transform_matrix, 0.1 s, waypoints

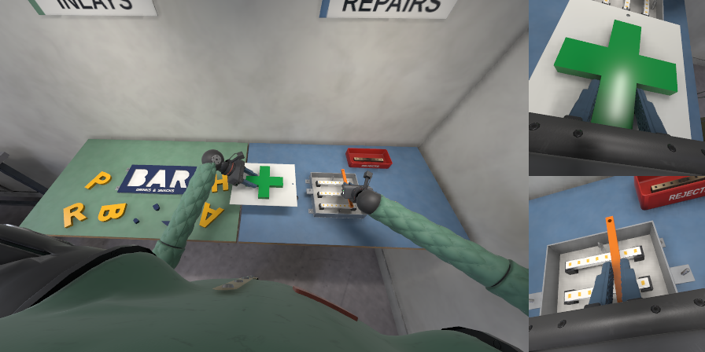R 692 -252 97, 75 14 -64, 19 -98 0, 12. L 606 170 124, 14 -75 -64, -98 -18 0, 48. Base. Camera 131 14 860, 56 13 -82, 22 -98 0
right matrix: 0.633 0.186 0.752 0.692 0.123 -0.983 0.139 -0.252 0.764 0.004 -0.645 0.097; gripper: 0.012
left matrix: 0.117 -0.983 0.138 0.606 -0.634 -0.182 -0.752 0.170 0.764 0.000 -0.645 0.124; gripper: 0.048
base: 0.000 0.000 0.000

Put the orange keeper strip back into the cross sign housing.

right matrix: 0.631 0.186 0.753 0.689 0.123 -0.983 0.139 -0.233 0.766 0.005 -0.643 0.089; gripper: 0.000
left matrix: 0.116 -0.983 0.144 0.606 -0.633 -0.185 -0.752 0.170 0.765 -0.004 -0.644 0.124; gripper: 0.035
base: 0.000 0.001 0.000
